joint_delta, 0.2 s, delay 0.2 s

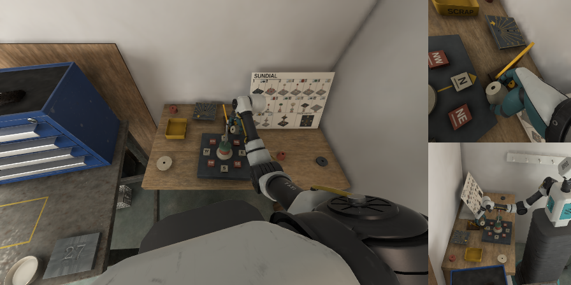R joints 30 9 77 18 -86 -17, 542 -270 44, -25 -2 -97, 93 29 -24, 49, tips 15 15 124, 24 80 125, 6 79 126, -10 41 57, -21 41 53. Torso joints 437. Base. Camera 63 -22 679, 55 -14 -82, -25 -97 0

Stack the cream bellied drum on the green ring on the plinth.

R508503530502463510485t501520497i499490499m500488498r499501499l500501498 B500500500
